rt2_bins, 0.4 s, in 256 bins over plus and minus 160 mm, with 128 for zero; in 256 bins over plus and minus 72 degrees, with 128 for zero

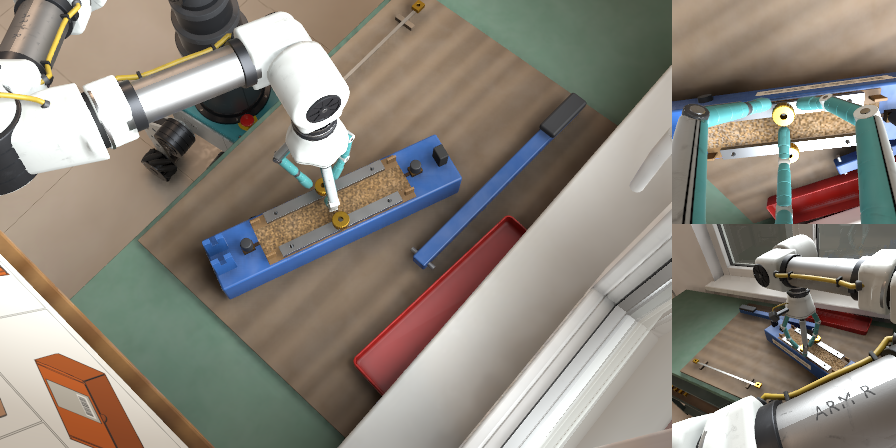R 496 -252 99, 0 0 -100, 92 39 0, 35, tips 0 -24 200, 21 12 200, -20 12 199. Base. Camera 818 -594 1136, -24 27 -93, 82 57 -5

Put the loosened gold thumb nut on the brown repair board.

0 128 128 128 128 128 57 221 128 134 128 122 127 128 131 126 128 128 128 128
